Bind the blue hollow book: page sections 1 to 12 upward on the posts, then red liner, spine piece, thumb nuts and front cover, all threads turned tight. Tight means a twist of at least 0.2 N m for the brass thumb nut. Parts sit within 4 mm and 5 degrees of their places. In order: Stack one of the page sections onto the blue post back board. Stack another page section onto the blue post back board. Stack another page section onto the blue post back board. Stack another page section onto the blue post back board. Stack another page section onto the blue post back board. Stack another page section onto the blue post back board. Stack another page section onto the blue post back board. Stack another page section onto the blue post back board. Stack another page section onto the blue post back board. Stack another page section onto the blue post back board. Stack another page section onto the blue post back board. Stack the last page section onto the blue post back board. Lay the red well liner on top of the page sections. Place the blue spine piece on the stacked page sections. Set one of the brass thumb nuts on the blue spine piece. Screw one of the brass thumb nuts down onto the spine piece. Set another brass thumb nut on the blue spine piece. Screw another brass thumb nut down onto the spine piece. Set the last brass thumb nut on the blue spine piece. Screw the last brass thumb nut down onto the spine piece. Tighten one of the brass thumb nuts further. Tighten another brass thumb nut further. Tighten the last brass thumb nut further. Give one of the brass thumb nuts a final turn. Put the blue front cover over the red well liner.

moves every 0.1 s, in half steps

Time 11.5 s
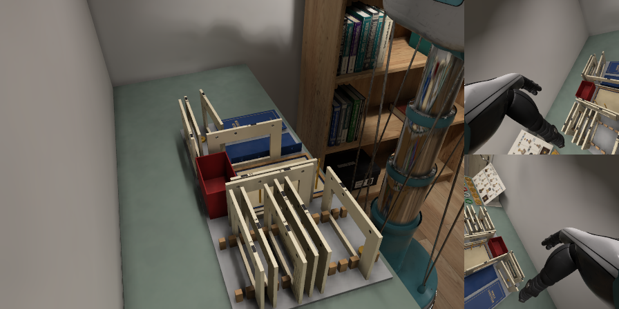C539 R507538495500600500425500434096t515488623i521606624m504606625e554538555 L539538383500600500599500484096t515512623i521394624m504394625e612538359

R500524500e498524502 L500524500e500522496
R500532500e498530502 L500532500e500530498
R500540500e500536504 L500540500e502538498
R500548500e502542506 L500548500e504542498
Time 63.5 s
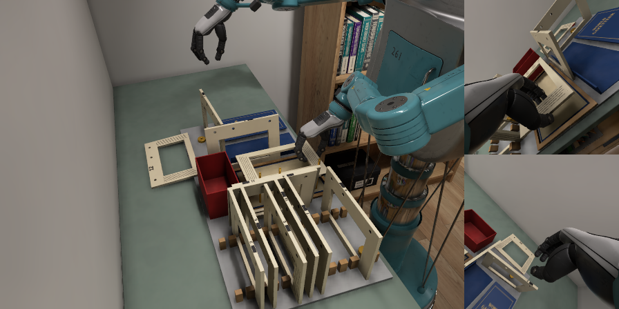C539 R485611491499600500407500465020t515529624i524564625m506564625e543591557 L552669451496600492596506528029t515475624i524432625m506431625e577602391

L502556501e510530509
R500502500 L500552500t501487497i499508498m500506498e508526509
R501502498500498500500t501505499i499497499m500498499 L500540500t500496499i500503499m500502499
R504504495500492500500t500502500i500498500m500499500 L500526500t500501500i500499500m500499500
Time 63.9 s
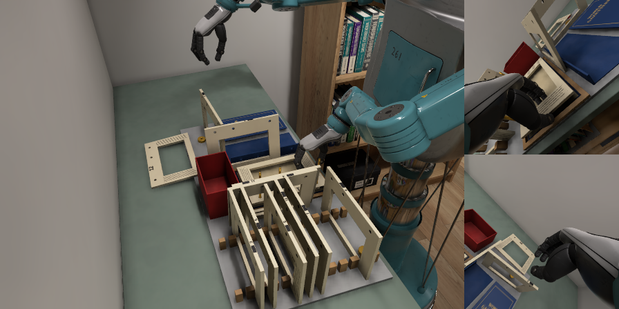C539 R485611491499600500407500463017t515531624i524563625m506563625e543591557 L552680451496600492596506527030t515476624i525431625m507431625e579608393

R509510490498482501500t501506498i499497499m500498499 Lt500501500i500499500m500499500
R512516487497474503500t501511497i499495499m500495499 Lt501501500i500498500m500498500
R515520484499468504500t500498501i500501501m500500501 Lt501503500i500498500m500498500
R516520482499464504500t500500501i500499500m500499500 Lt501506501i500493500m500494500
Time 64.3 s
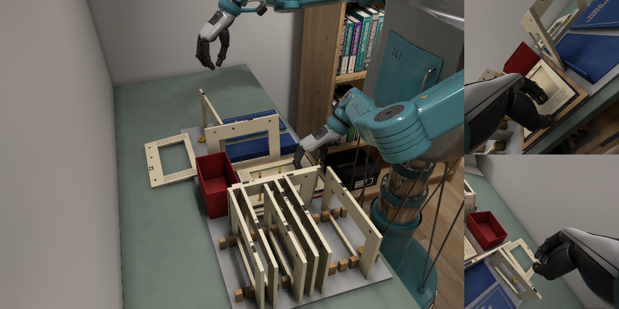C539 R488614488497600499416497445010t516536623i523561625m506561625e545593559 L552680451496600492596506527034t515477624i525429626m507428626e579608393

R517520480497462503500t499493502i501503501m500503501 Lt501509501
R516520482495462503500 Lt501510501i499496500
R516522482495464503500 L502498501t501510501
R516522482497464503500 L504488499t501510501
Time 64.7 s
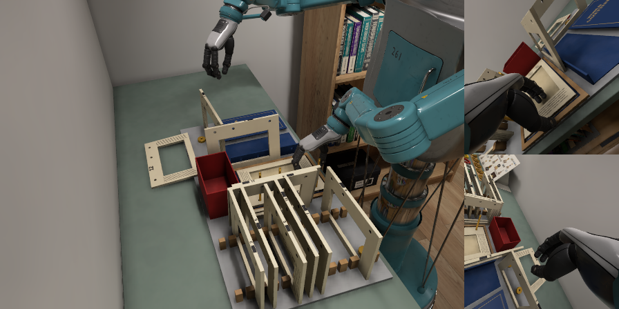C539 R491619484496600495434494425016t515531624i524562626m506563625e546596561 L552680451496600492596506527048t516486625i524423626m507423626e579608393

R516522482497464503500 L502464499t500503500
R516520482496464501500 L500440500t499497500
R516520482496464501500 L500418500e485456493
R517522480495462503500 L498404499t500496500e484448491
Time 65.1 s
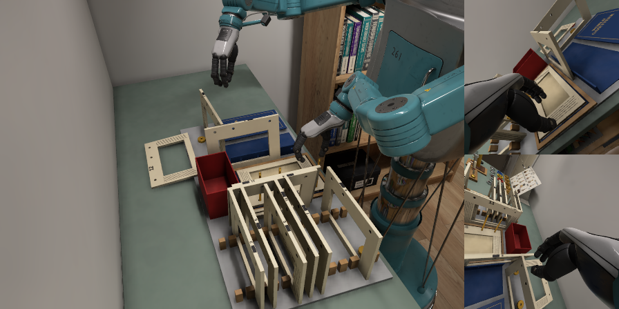C539 R495623480496600491457490410017t515531624i524563626m506563625e547599560 L552666451496600492596506527047t515485625i524423626m507423626e577603391

R517522480495462503500 L498398499e485442489
R517522480496464501500 L500396500
R516522482496464501500 L500396500
R516522482496464501500 L499402498e489434495
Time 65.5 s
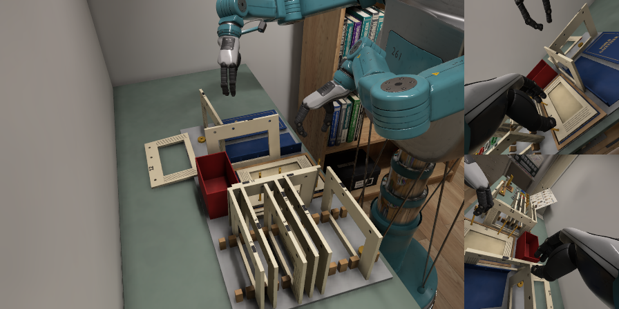C539 R498628475498599487483487402017t515531624i524563626m506563625e546602557 L552644451496600492596506527045t515483625i524423626m507423626e575591389

R516522482496464501500 L496418484500502500500e495420482
R516522482496462499500 L495434469501506498500e509442463
R517520480496462499500 L490452443501510498500e529474425
R515522479496464501500 L485464420502514499500e549482400
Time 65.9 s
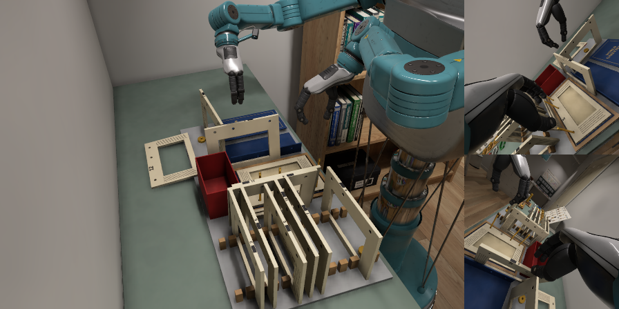C539 R501632472501599484507484402017t515531624i524563626m506563625e545605551 L551632444496600493597506523045t515483625i524423626m507423626e577580380

R514526481498468499500 L482468407502518499500e567478389
R510532486498474499500 L482468402503518497500e581476391
R507540492498482499500 L482468402503518497500e589480402
R506544495 L483468405503518497500e591484415
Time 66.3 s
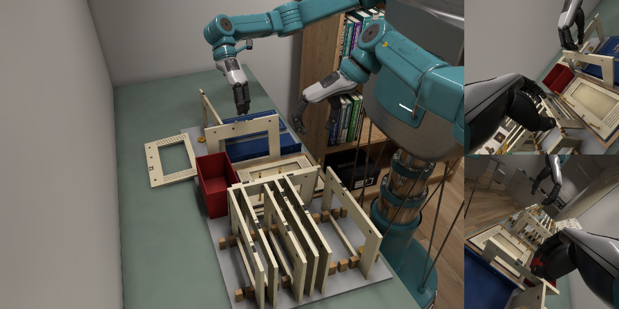C539 R504640468505598482527482405017t515531624i524563626m506563625e544607545 L547624422497600496600503509045t515483625i524423626m507423626e593575358

R502536499500498500500 L484466403502518499500e596486425
R500522500 L482466402502518499500e594488439
R500510500 L482466402503518497500
L481468404503518497500
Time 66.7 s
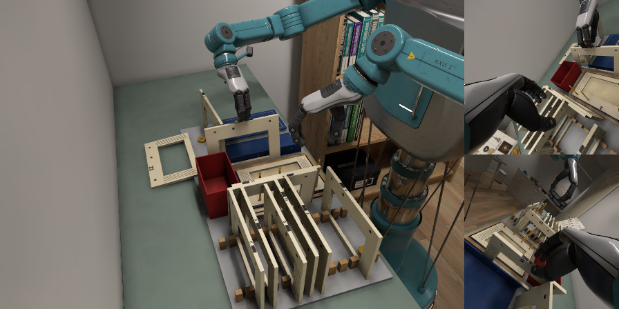C539 R504644468505598482527482406017t515531624i524563626m506563625e545609545 L543617401499600498600501495045t515483625i524423626m507423626e612572344

L482468407502516499500
L484470414502516499500
L488478436501512498500
L491486460501508498500
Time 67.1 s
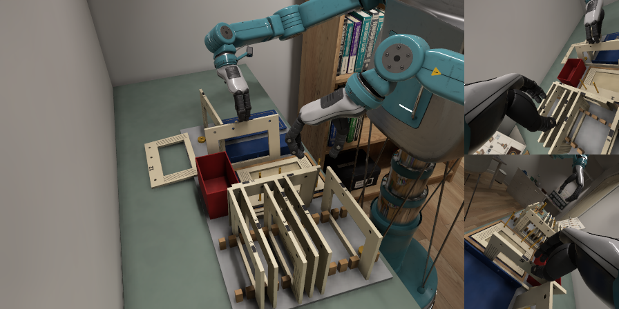C539 R504644468505598482527482405017t515531624i524563626m506563625e545609545 L540611385500600500599500485045t515483625i524423626m507423626e623572340

L495494482
hold
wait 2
R500506500
R498510499
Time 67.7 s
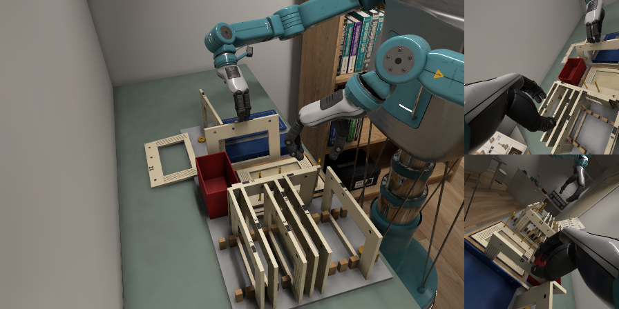C539 R504644468505598482527482405017t515531624i524563626m506563625e545609545 L539611384500600500599500484045t515483625i524423626m507423626e624572340

R499514498
R501516496
R501518498
R501516498t500503500i500497500m500498500
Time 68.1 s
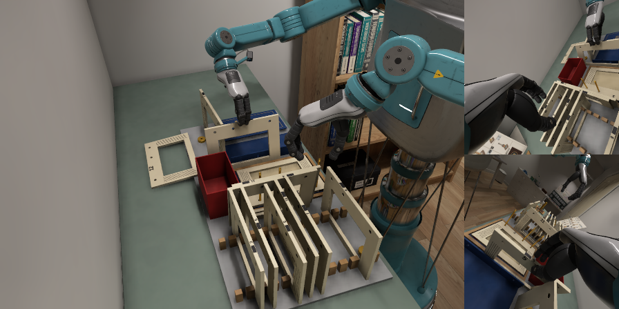C539 R504648468505598482527482405017t515531624i524563626m506563625e545610544 L539611384500600500599500484045t515483625i524423626m507423626e624572340

R501514498t500505500i500494500m500495500
R501514496
Rt500504500i500494500m500495500
R500504500t500504500i500494500m500495500
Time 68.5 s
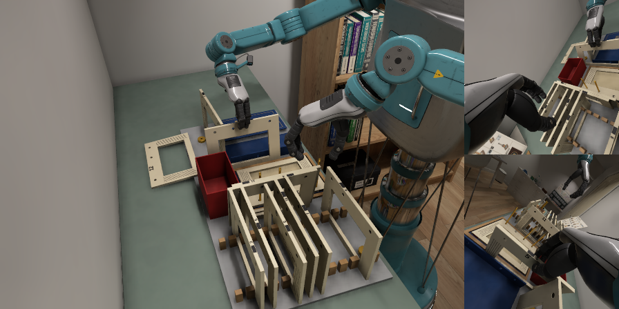C539 R504650467505598482527482405007t515536624i524557626m506558625e546612543 L539611384500600500599500484045t515483625i524423626m507423626e624572340

Rt500502500i500499499m500495500
Rt500501500i499497499m500499500
Rt501508497i498494498m500498498
Rt502515494i498491497m499495496
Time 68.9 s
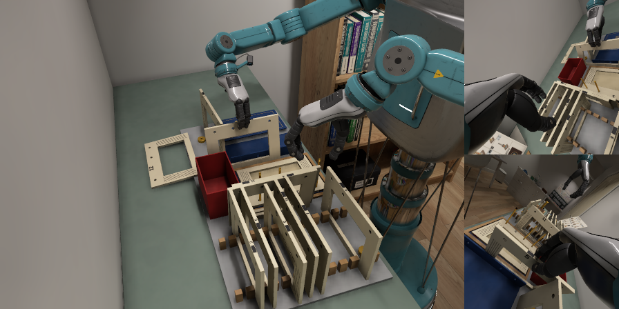C539 R504650467505598482527482405005t515536625i524555626m506556625e546612543 L539611384500600500599500484045t515483625i524423626m507423626e624572340

Rt502519493i498489496m499492496
hold
R501500498
R502500494504500501500
R503498489508500502500
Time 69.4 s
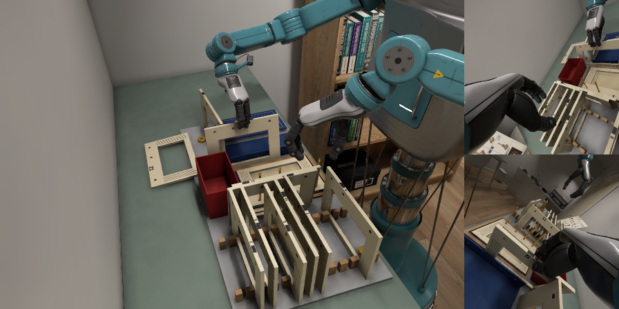C539 R504651467505598482527482405003t515537624i525555626m506555625e546611543 L539611384500600500599500484045t515483625i524423626m507423626e624572340

R505498485511500503500
R506498481513498504500
R506498481513498504500
R506500481513500504500
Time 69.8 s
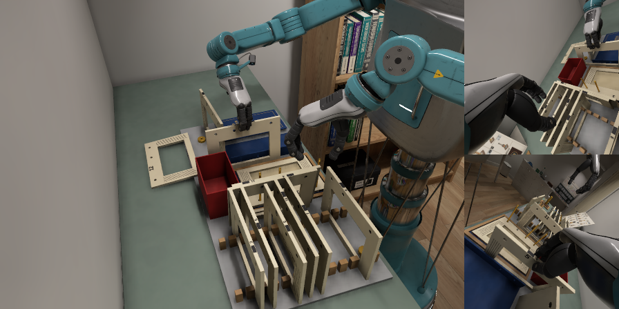C539 R505650464502600492528492404003t515537624i525555626m506555625e544609539 L539611384500600500599500484045t515483625i524423626m507423626e624572340

R506500481513500504500
R504500487510500503500
R502500492506500502500
hold
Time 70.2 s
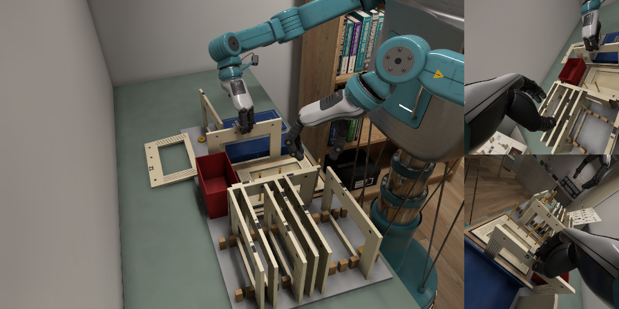C539 R506650461500600500527499404003t515537624i525555626m506555625e543608536 L539611384500600500599500484045t515483625i524423626m507423626e624572340

R501500498
hold
R500500500
hold
hold
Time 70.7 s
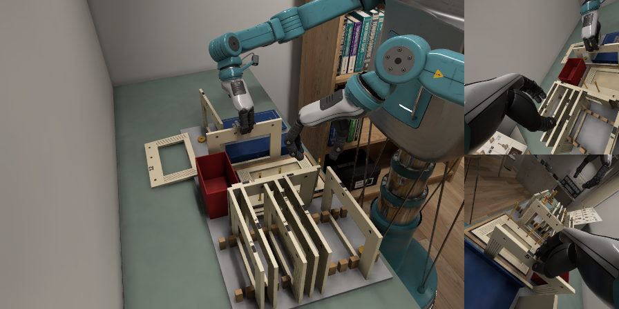C539 R506650461500600500528500404003t515537624i525555626m506555625e543608536 L539611384500600500599500484045t515483625i524423626m507423626e624572340

hold
Rt501509497i498495498m500497498
Rt499500500i500499500m500499500
Rt500499500i500501500m500501500
Rt500499500i500502500m500502500
Rt500499500i500502500m500503500
Rt500498500i500503500m500503500
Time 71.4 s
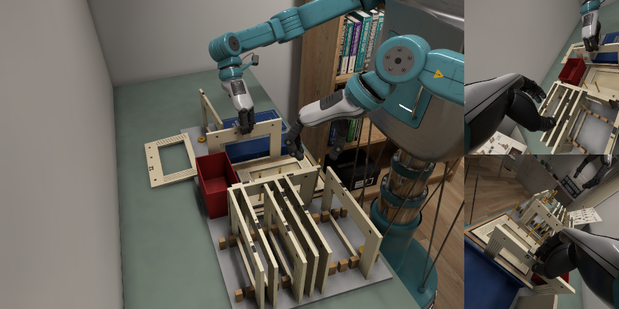C539 R506650461500600500528500404007t515535624i525557626m506557625e543608536 L539611384500600500599500484045t515483625i524423626m507423626e624572340

Rt500496499i500506499m500504500
Rt500497500i499505499
Rt500499500i499503500
hold
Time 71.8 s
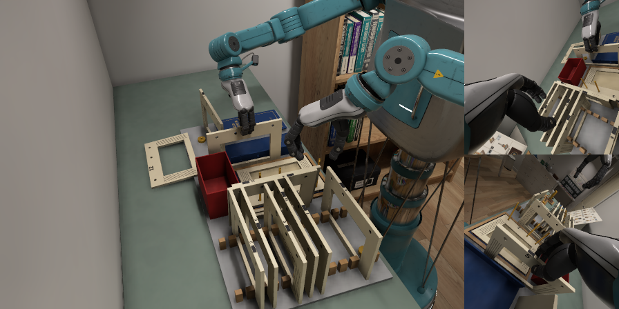C539 R506650461500600500528500404015t515531624i524562625m506561625e543608536 L539611384500600500599500484045t515483625i524423626m507423626e624572340

hold
hold
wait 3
R500498500
R500494500
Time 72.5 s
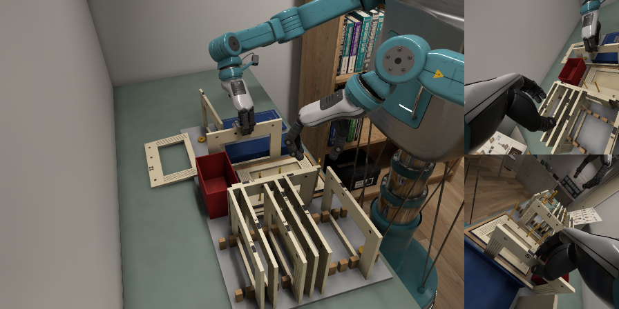C539 R506650461500600500528500404015t515532624i524562626m506561625e543608536 L539611384500600500599500484045t515483625i524423626m507423626e624572340

R500486500
R500480500
R500476500
R500478500
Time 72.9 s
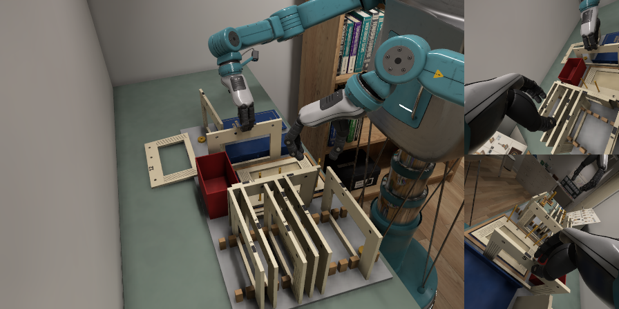C539 R506646461500600500528500404015t515532624i524562626m506561625e542606536 L539611384500600500599500484045t515483625i524423626m507423626e624572340

R500482500e494486505
R499476502500502500500
R496458505500506500500
R491456508500514500500t500499500i500501499m500502500
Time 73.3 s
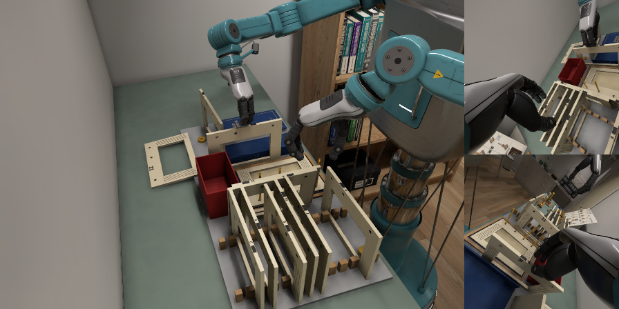C539 R506640461500600500526500403015t515532624i524562626m506561625e541603538 L539611384500600500599500484045t515483625i524423626m507423626e624572340

R485472516500524500500
R481490521500530500500i500501500
R480496525500534500500
R480498525500538500500
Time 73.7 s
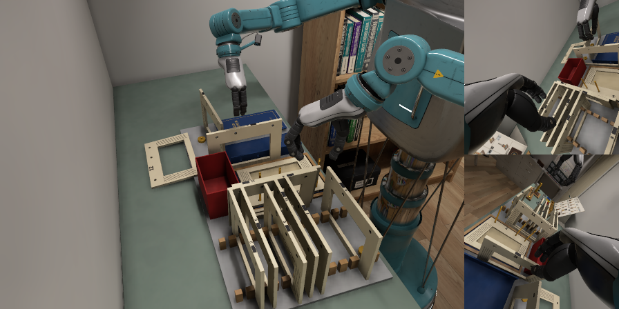C539 R502636465500600500505500400017t515531624i524563625m506563625e542602543 L539611384500600500599500484045t515483625i524423626m507423626e624572340

R478498525500538500500
R476498524500538500500
R477500527500536500500
R477500527500536500500
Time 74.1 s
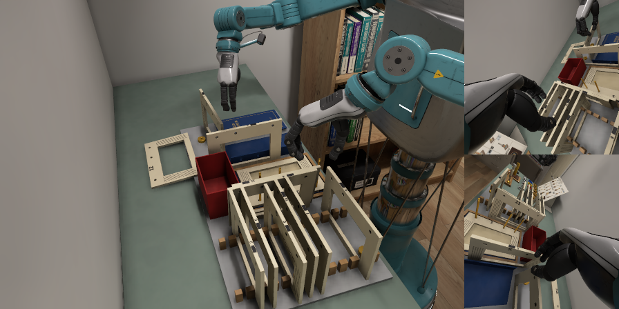C539 R497636471500600500477500403017t515531624i524563625m506563625e543602549 L539611384500600500599500484045t515483625i524423626m507423626e624572340

R478500525500538500500
R478498525500538500500
R478498525500538500500
R478498525500536500500
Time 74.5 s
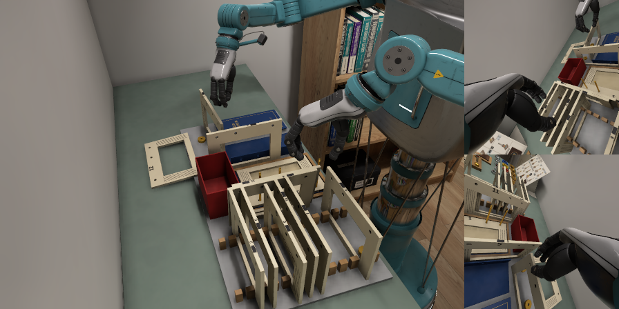C539 R493635476500600500451500413017t515531624i524563625m506563625e545602554 L539611384500600500599500484045t515483625i524423626m507423626e624572340

R477500527500536500500
R477500527499538502500e505494516
R478500525499538502500
R478498525500536500500
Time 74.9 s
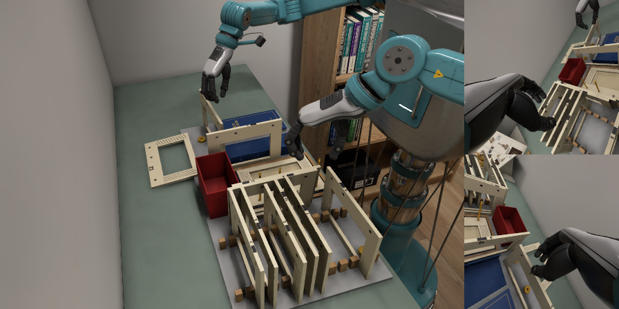C539 R488635482500600500429499429017t515531624i524563625m506563625e546601557 L539611384500600500599500484045t515483625i524423626m507423626e624572340

R479498527500536500500
R477498527500538500500
R478500525500538500500
R481506521502534501500
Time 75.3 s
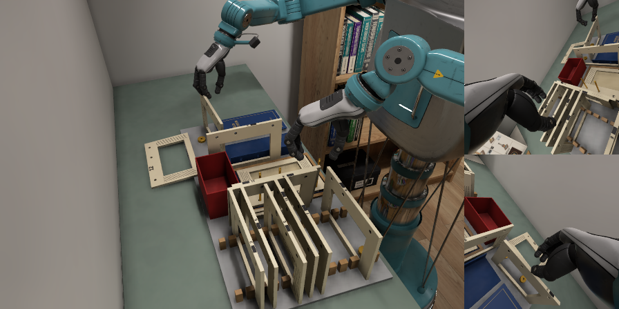C539 R483635487500600499413500451017t515531624i524563625m506563625e546602557 L539611384500600500599500484045t515483625i524423626m507423626e624572340

R484518518502526501500
R488528511500518500500
R494536506500510500500
R499534502
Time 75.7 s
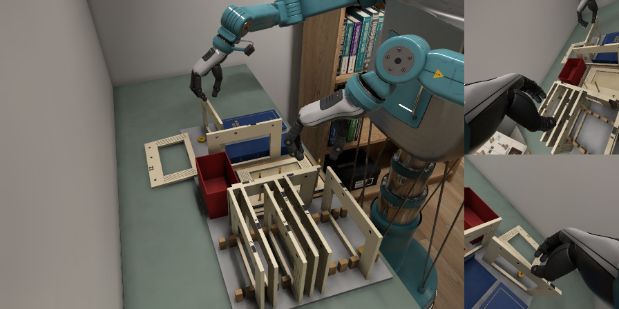C539 R481640490500600500406500465017t515531624i524563625m506563625e547604557 L539611384500600500599500484045t515483625i524423626m507423626e624572340

R500524500
R500512500
hold
hold
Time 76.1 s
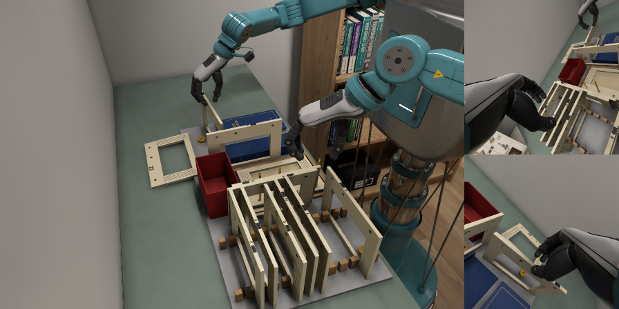C539 R481644490500600500406500465017t515531624i524563625m506563625e547605557 L539611384500600500599500484045t515483625i524423626m507423626e624572340

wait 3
R500504500
R499510502
R499514502
R499516502
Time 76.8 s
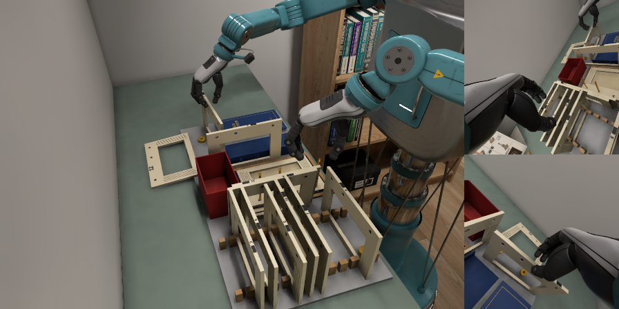C539 R480645490500600500406500465017t515531624i524563625m506563625e548606557 L539611384500600500599500484045t515483625i524423626m507423626e624572340

R499516502
R500516500t500503500i500497500m500498500
R500514500t500505500i500495500m500496500
R500514500i500495500
